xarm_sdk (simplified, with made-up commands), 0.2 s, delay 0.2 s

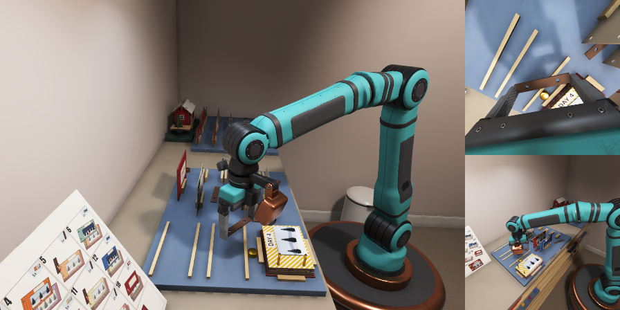R 347 -648 79, -1 0 -100, -70 71 0, 104. Base. Camera 970 -741 532, -92 10 -38, 9 99 5
arm.set_servo_cartesian([347.2, -648.0, 79.1, 179.8, -0.4, -135.6])
arm.set_gripper_position(806)
base.move(0.0, 0.0, 0.0)

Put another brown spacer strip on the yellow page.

arm.set_servo_cartesian([391.9, -601.5, 89.3, 180.1, -0.2, -155.7])
arm.set_gripper_position(769)
base.move(-0.1, -0.1, 0.0)
